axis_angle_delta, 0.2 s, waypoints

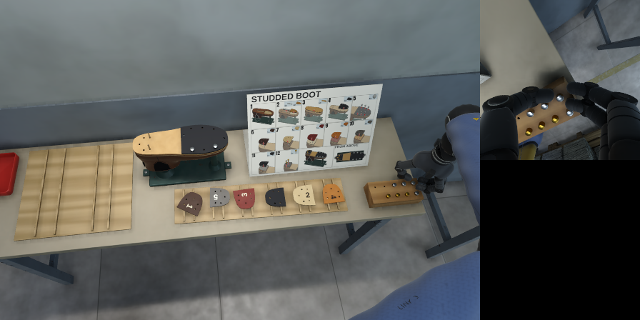R 603 -970 824, 0 0 -100, -57 -82 0, 19, tips 0 -21 159, 15 20 160, -15 20 160. Base. Camera 197 -319 1898, 45 -7 -89, -12 -99 2

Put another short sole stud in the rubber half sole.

position: 0.0 0.0 -0.2; rotation: -0.44 -0.89 0.12 0.1; gripper: 2.0; thumb: 0.0 0.0 0.0; index: 0.0 0.0 0.0; middle: 0.0 0.0 0.0
base: 0.0 0.0 0.0
